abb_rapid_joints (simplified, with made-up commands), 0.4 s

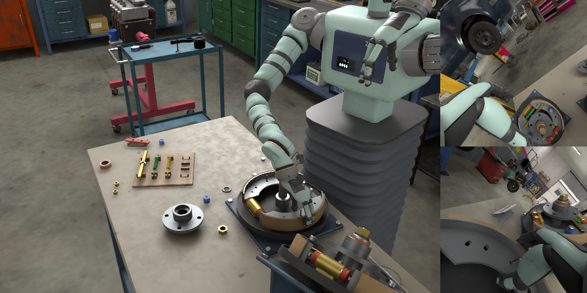R joints 56 10 -64 67 80 -50 -7, 451 132 66, 2 9 -100, 24 97 10, 41, tips 13 13 104, 20 67 106, 5 67 105. L joints 101 86 -60 108 126 -107 81, 445 280 527, 0 0 -100, -100 0 0, 81, tips 13 10 103, 18 -89 104, 3 -90 105. Torso joints 364. Base. Camera 1151 668 814, -53 -68 -51, -77 63 -3
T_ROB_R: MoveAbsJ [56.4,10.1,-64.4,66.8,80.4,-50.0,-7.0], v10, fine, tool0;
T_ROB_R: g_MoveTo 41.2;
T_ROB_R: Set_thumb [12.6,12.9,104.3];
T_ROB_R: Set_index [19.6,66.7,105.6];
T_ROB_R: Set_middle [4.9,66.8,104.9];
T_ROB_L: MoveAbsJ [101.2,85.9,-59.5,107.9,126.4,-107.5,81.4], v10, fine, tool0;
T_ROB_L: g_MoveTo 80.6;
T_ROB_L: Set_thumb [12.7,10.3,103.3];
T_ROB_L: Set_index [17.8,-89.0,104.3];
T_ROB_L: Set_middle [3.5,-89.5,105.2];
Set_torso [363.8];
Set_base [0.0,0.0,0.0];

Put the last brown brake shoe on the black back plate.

T_ROB_R: MoveAbsJ [56.6,10.6,-64.3,67.8,80.4,-50.5,-6.3], v10, fine, tool0;
T_ROB_R: g_MoveTo 25.8;
T_ROB_R: Set_thumb [13.9,31.4,101.1];
T_ROB_R: Set_index [19.0,56.6,103.7];
T_ROB_R: Set_middle [5.4,57.7,103.2];
Set_base [0.0,-0.1,0.0];
